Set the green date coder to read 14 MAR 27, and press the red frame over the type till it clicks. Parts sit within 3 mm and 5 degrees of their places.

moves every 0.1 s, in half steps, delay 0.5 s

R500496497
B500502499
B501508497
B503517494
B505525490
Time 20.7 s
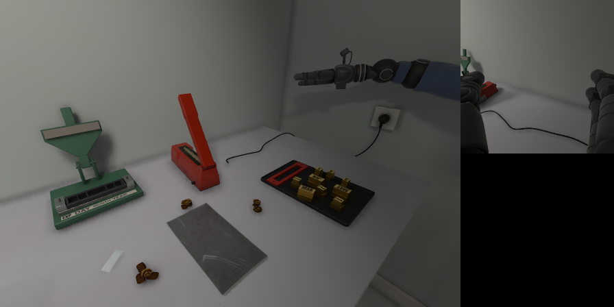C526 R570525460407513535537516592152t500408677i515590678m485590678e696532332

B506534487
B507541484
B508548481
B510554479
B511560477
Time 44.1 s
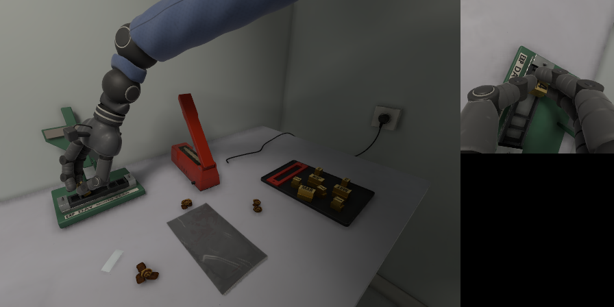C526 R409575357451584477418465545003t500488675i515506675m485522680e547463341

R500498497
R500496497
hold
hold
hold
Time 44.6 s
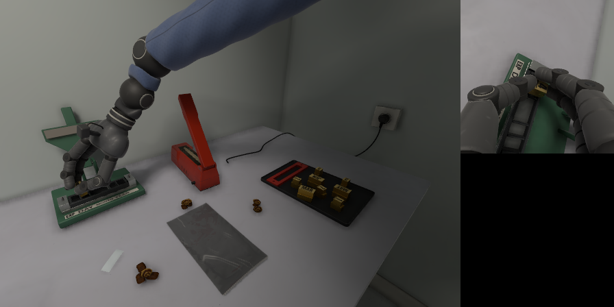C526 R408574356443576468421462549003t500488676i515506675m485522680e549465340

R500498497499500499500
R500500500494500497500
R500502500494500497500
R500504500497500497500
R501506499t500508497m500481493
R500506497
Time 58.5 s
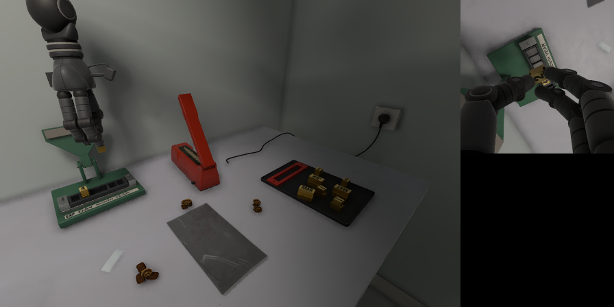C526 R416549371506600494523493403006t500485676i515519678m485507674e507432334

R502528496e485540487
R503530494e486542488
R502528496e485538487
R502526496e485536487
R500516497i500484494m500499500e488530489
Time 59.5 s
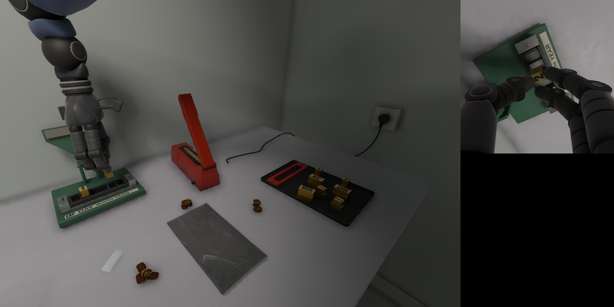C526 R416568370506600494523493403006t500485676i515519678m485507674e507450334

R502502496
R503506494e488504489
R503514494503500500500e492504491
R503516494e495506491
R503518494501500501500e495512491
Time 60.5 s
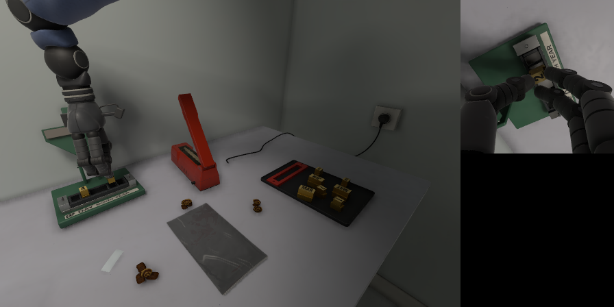C526 R417572370506600495523494403005t500485676i515519678m485506674e508452335

R502508496
R502504496
hold
hold
R500500497t500507498i500487496
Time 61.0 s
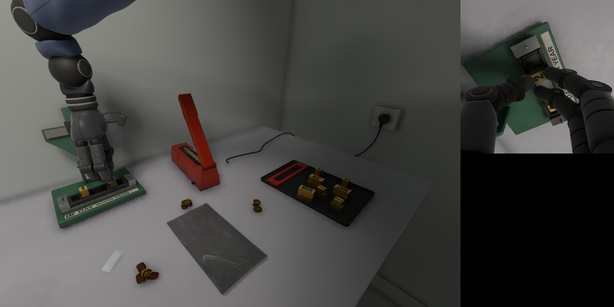C526 R417576370506600496523494403005t500485676i515519678m485506674e508454335

Rt500502499i500496499
R502500496t500499500i500501500m500501500
Rt500498500i500502500m500502500
Rt500497500i500503500m500504500
Rt500496500i500504500m500505501
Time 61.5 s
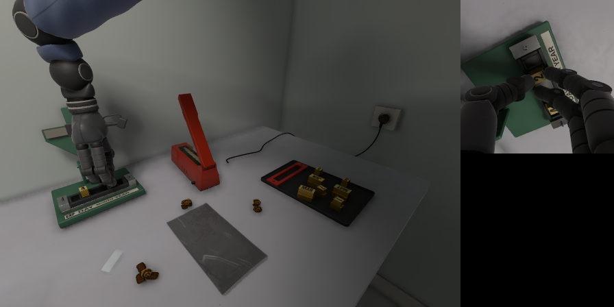C526 R417577370506600496523494403005t500485676i515519678m485506674e508455335

hold
Ri500500499m500506501
Rt500498501i500498500m500507502
R504488496m500508502
R509478492501500501500t500498500m500506502
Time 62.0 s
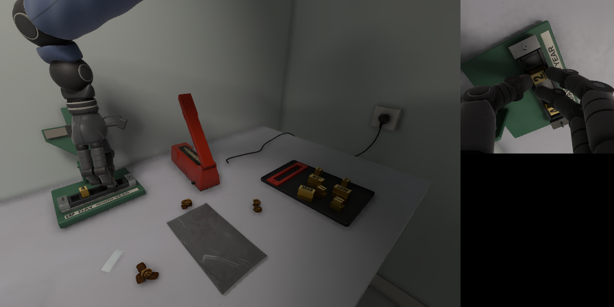C526 R417578370506600496523494403011t500482676i515522679m485508674e508455335

R526470484503498503500t500499500i500499500m500505502
R546470477504494504500t500496500i500502500m500506501e573456560
R561474475507492510500t500496500e595454576
R568482474509492513500e608466572
R571488474511490515500t500499500
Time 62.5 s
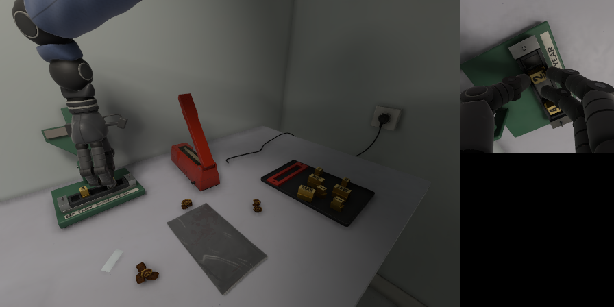C526 R418576370506600496523495403019t500478677i515522678m485517677e509454335

R573488477515488519500
R581494476520488522500
R588492475523486525500
R599494472528484528500
R610496473533484527500
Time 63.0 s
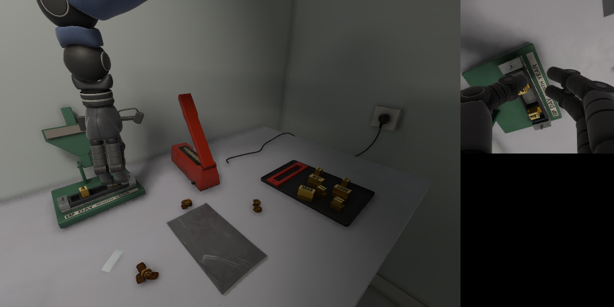C526 R431571364497600503529504404027t500474677i515524678m485524678e530444352

R616498473536484524500e636502525
R615498475532484517500
R617498478527484506500
R618496482521484497500e602494508
R617498483515486489500e588486504
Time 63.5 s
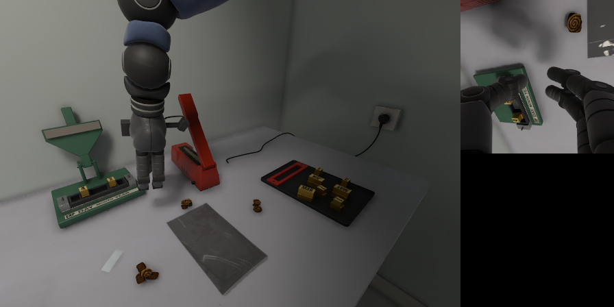C526 R454569359474594524537532413027t500474677i515524678m485524678e565440367

R617500486511486485500e582482501
R617500489509486483500e581478500
R618500490508488479500e580494493
R615496493509490471500e557504494
R608502491505490461500
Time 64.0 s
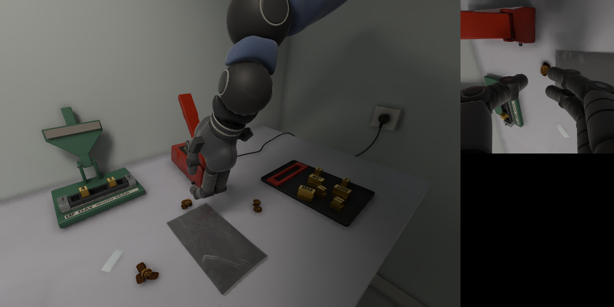C526 R484568354462583541545555430027t500474677i515524678m485524678e596440371

R601502495500492452500
R594500499496496445500
R592500500495498440500e398448503
R592498503492498440500e401448501
R597498506490498441500e419466497
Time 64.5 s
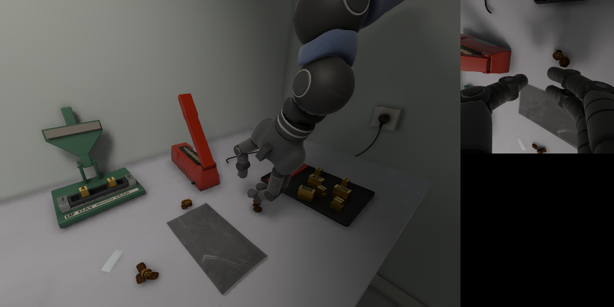C526 R516569352473586544563550441027t500474677i515524679m485524678e616437370

R599502508489496446500e438472497
R599508511487496453500e463486498
R591506515488496463500e492498500
R577512514493496474500e515510502
R556514511497498484500e518512502
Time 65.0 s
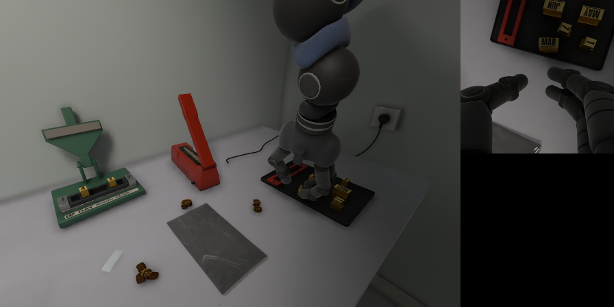C526 R542570352513592538581512443027t500474677i515524679m485524678e601426371

R532516509498500491500
R515512505499500496500
R506506500
hold
hold
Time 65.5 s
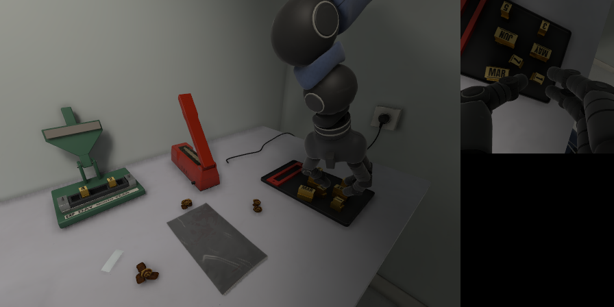C526 R566573355539586531583481448027t500474677i515524679m485524678e596423371

R497504500
R496510501
R496518501
R497522503
R497522500
R499520499
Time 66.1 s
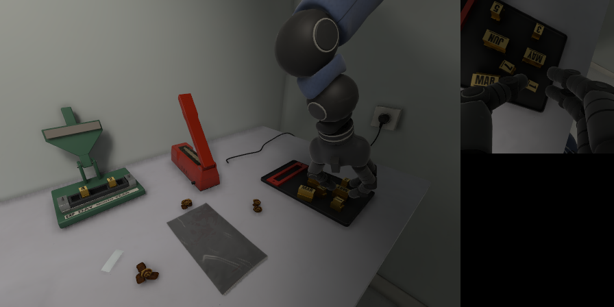C526 R570575356542586530583478448027t500474677i515524679m485524678e597425371

R499516496
R500510497
hold
hold
R497498497
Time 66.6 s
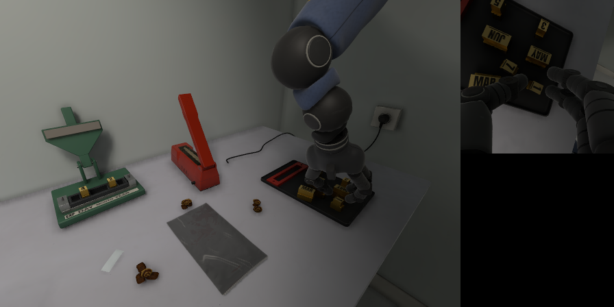C526 R569580357542586530583478448027t500474677i515524679m485524678e596429371

hold
hold
hold
Rt500505500i500494499m500495500
hold
Rt500505500i500494500
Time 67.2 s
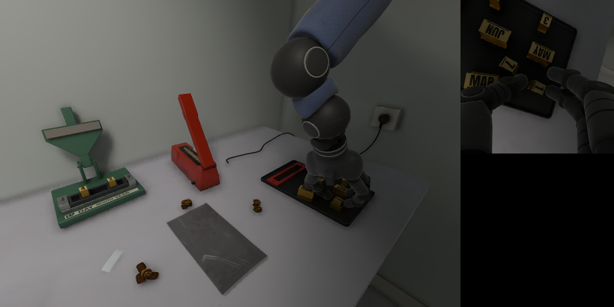C526 R569583357542586530583478448027t500474677i515524679m485524678e595432371

Rt500505500i500495500m500501500
Rt500505500i500496500m500501500
Rt500502499i500499499m500497499
Rt500506497i500496498m500493498
Rt500509496i500493497m500489497
R500490497t500508497i500495498m500492498
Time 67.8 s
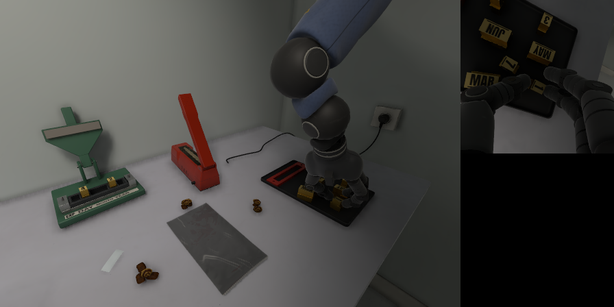C526 R569583357542586530583478448018t500479677i515518678m485520678e595432371

R499480499501502501500m500492498
R490468498504506504500i500498500m500491497
R476454497507512507500t500506498m500490497
R455444495512520516500t500507498i500498500m500489497e494462497
R430446494518528526500t500508497i500498499m500488496
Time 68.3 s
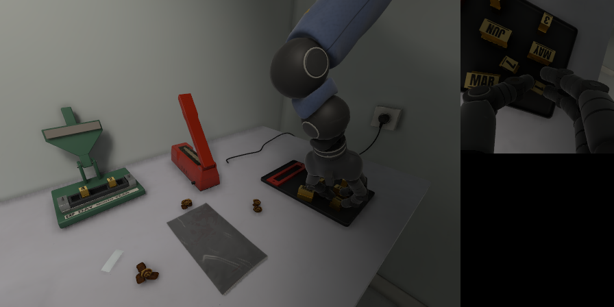C526 R569583357542586530583478448009t500484675i515512676m485519678e595432371

R411452494522536539500t500509496i500497499m500487496
R401464495524542551500t500510496i500497499m500486495
R400472496522544561500
R401478495519542566500e561514502
R401482495513542571500i500499500m500485495e574522501
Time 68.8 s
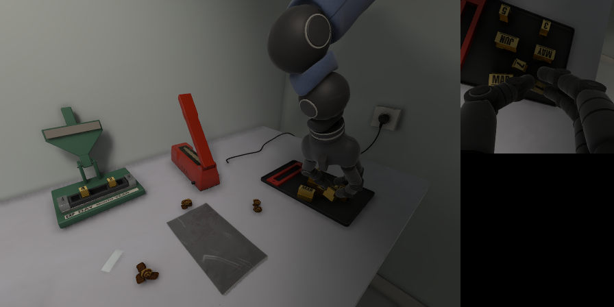C526 R562573357537587532578490438007t500485675i515509675m485520678e596425371

R401484495508542571500
R400488494502542571500
R394488496495542572500
R390488497490544566500e564562493
R383488498483550556500e509554498
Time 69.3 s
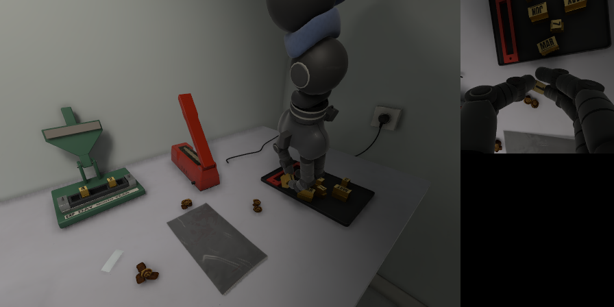C526 R535566356505591541542535416005t500486675i515506674m485520678e601423371

R374490495475552547500e472548501
R372494492471552542500e455546501
R371494495471554540500e442550498
R374494495470554538500t500509497m500484494e441550497
R376496497464554535500e445552496
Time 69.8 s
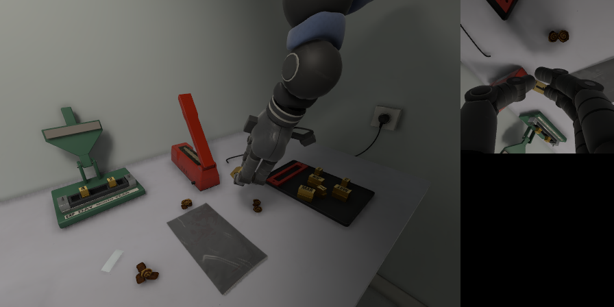C526 R507563356470585544481540410004t500486675i515506674m485520679e615434371

R380494498456550532500e461550495
R383494498445546528500e468550491
R387496500437544522500e471550491
R388498501434542516500e461550490
R389498503431540511500e447550486
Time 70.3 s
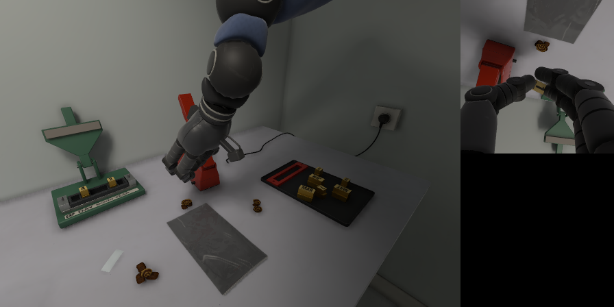C526 R474562355461583539431502427004t500486675i515506674m485520679e599445371

R390502500429542505500e429552481
R388502501432544499500i500499500m500483494e414554473
R391504502438542494500e397550466
R397506499447540492500e390540462
R407508498458534492500e394530461
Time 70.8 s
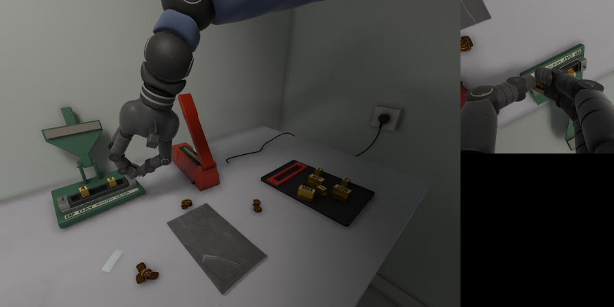C526 R443562355456589511413460473005t500486676i515506674m485520679e586457369

R422512497472526493500
R444514497485516495500
R468516497492510497500
R485512498
hold
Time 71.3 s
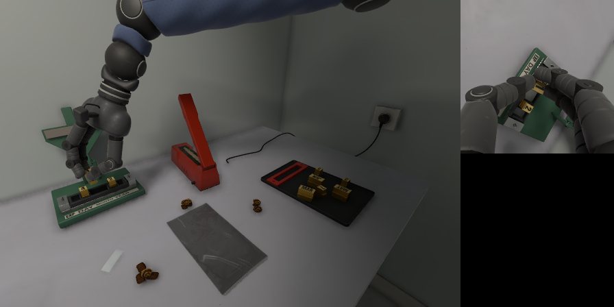C526 R415564355457587477412464530004t500486676i515505674m485519679e562468362

hold
hold
R499502496503500500500
R499508496503498500500
R499514496503496500500
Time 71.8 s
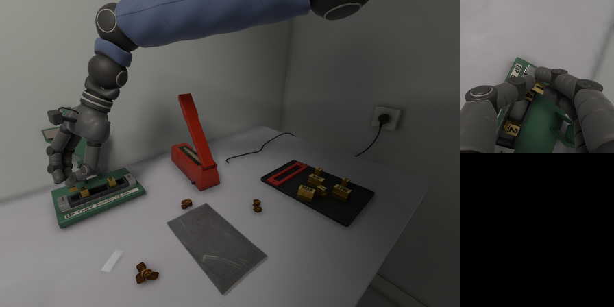C526 R405568355457586471415472544004t500486676i515505674m485519679e546472355

R499518496506496500500
R500520494
R502518496503498500500
R501514499503498500500
R499512499
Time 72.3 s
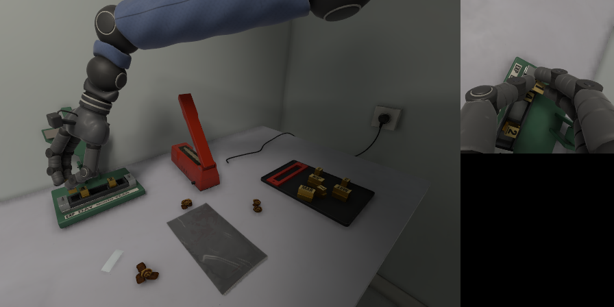C526 R405569355457586472414471542004t500486676i515505674m485519679e546473354

R499510499
R500510497
R500508497
R500506497m500482493
hold
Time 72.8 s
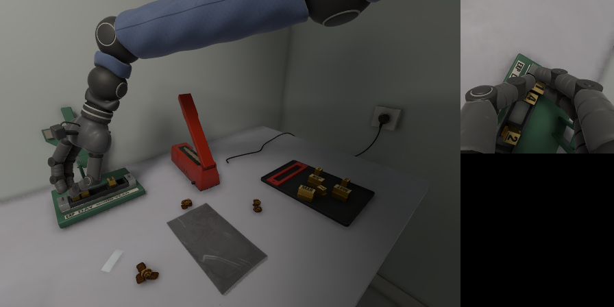C526 R405575354458587473413470540004t500486676i515505674m485519679e545475353

hold
Rt500504499m500491497
Rt500499500m500499500
Rt500498500i500502500m500501500
Rt500497500i500503500m500502500
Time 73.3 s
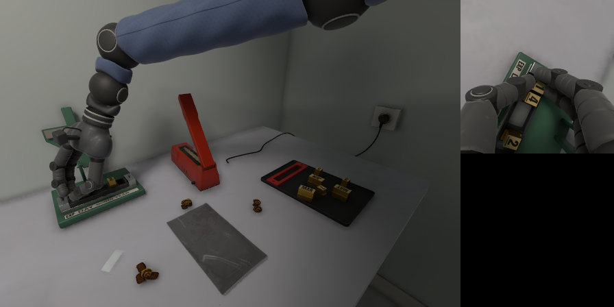C526 R405577354458587474413470540004t500486676i515505674m485519679e545477353

Rt500495500i500505500m500503499
Rt500493501i500510501m500504499
Rt500492502i500511503
Rt500491502i500510503m500500499
R502496496t500491503i500507503m500497500
R504486496t500490502
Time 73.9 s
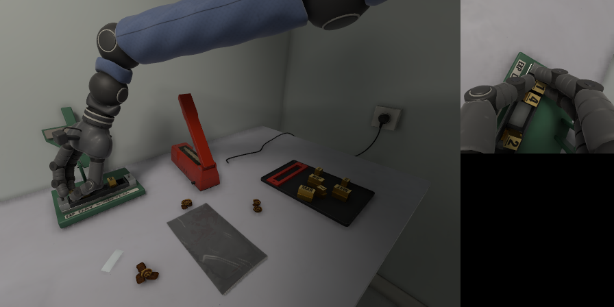C526 R405577354458587474413470540007t500485675i515506674m485522679e545477353

R518476500504498502500t500497501i500503501
R541468501508494503500t500502500e548482527
R566470502517492504500t500500499i500505500m500503500
R589476503528488504500i500505500
R602484502539486505500
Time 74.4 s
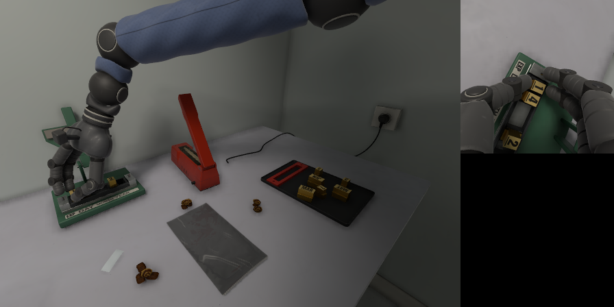C526 R405577354458587474413470540021t500478676i515518677m485524678e545477353

R605488500548484505500e612474534
R603492498554486503500e598470528
R603494498558486499500e584470521
R603496501558486496500e569476513
R605498502556486493500e562474512
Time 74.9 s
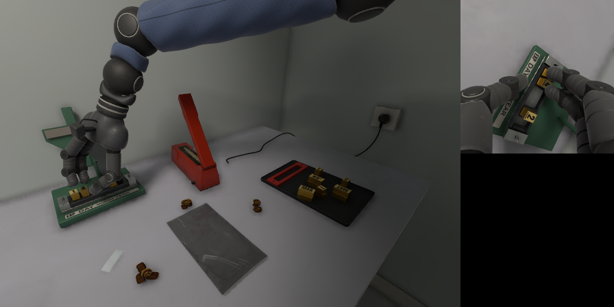C526 R418571355457588483412463530027t500474677i515524678m485524678e562473360

R612498504549484488500
R616498503541480482500
R621500506531478480500e570468506
R621498509524478479500
R623498510520478477500
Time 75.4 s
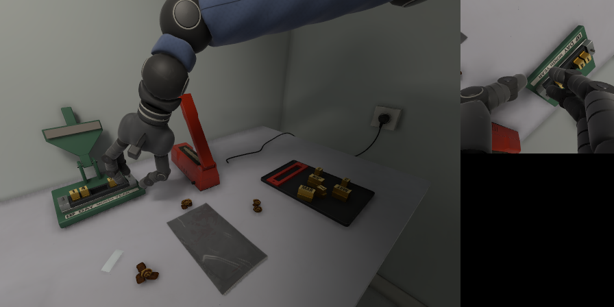C526 R446569357455587520411454497030t500473676i515526678m485525678e587465367

R624500509517476474500e586468500
R624500509510476472500e581458497
R620500510499474466500e567450496
R616500512488474460500e554446497
R613500514480474456500
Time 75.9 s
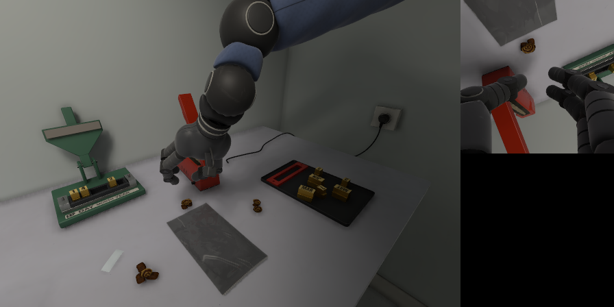C526 R477569360460582542410472467030t500473676i515526678m485525678e606457369

R613498514474474459500
R611502513468474462500
R613502514468472467500e552466488
R607506514469472474500
R597508512475478482500
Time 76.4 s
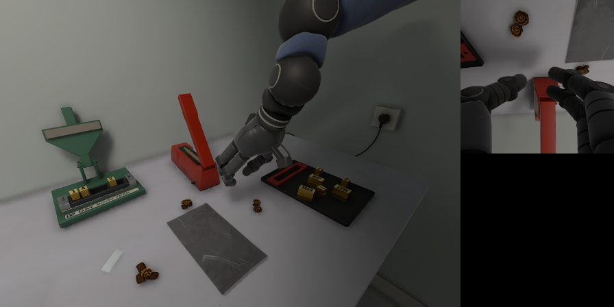C526 R510570362473589538416497445030t500473676i515526678m485525678e626446369

R580512508482484489500
R558516504489490494500
R533518500494494497500
R513514499
hold
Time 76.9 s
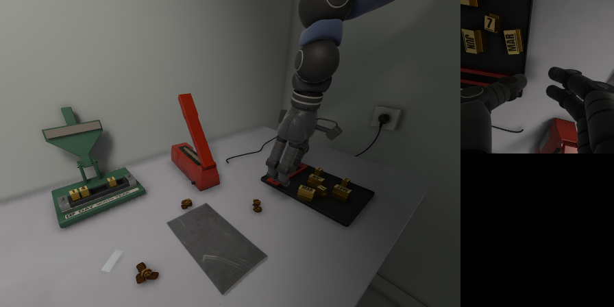C526 R540571365495599510434504425030t500473676i515526678m485525678e641437366

hold
R500496497
hold
hold
R499506499500500497500
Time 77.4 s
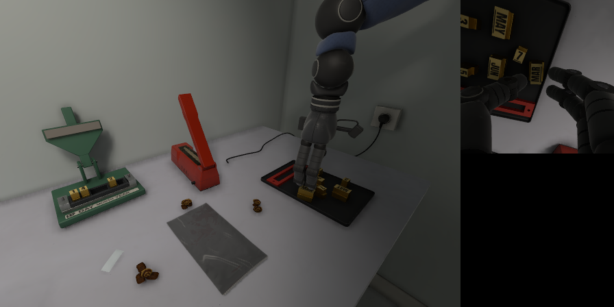C526 R553576367499600500441500419030t500473676i515526678m485525678e649439363

R497516500e488506505
R497526500e486508505
R500530500e491514502
R499524499e500518500
R500516497e501518499
